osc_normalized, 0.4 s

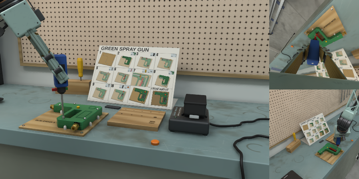R 654 60 201, 33 -39 -86, 76 64 0, 41. Camera -65 -394 349, 94 25 -24, 26 -97 1

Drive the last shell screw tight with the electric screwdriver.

[0.000, 0.001, -0.013, 0.000, 0.000, 0.000, 0.64]
